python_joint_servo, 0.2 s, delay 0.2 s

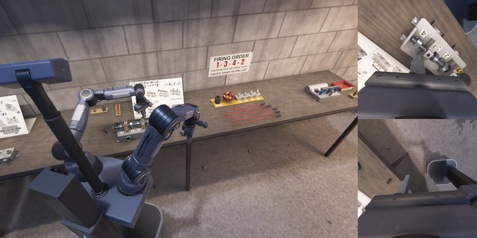R joints 29 11 9 105 -24 59 -100, 382 -387 185, 0 0 -100, -100 -1 0, 40. L joints 3 69 61 71 -70 89 -55, 540 -5 144, -1 1 -100, -91 41 1, 0. Torso joints 577. Base. Camera -348 -550 1037, 70 22 -68, 28 -96 -2
right.servo_j([0.511, 0.188, 0.156, 1.834, -0.416, 1.034, -1.740])
right.gripper.move(0.040)
left.servo_j([0.061, 1.208, 1.066, 1.232, -1.225, 1.560, -0.967])
left.gripper.move(0.000)
torso.move(0.577)
base.move(0.000, 0.000, 0.000)

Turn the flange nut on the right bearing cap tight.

right.servo_j([0.510, 0.188, 0.156, 1.831, -0.416, 1.037, -1.740])
left.servo_j([0.148, 1.163, 1.081, 1.328, -1.219, 1.541, -0.968])
torso.move(0.576)
base.move(0.000, 0.000, -0.001)
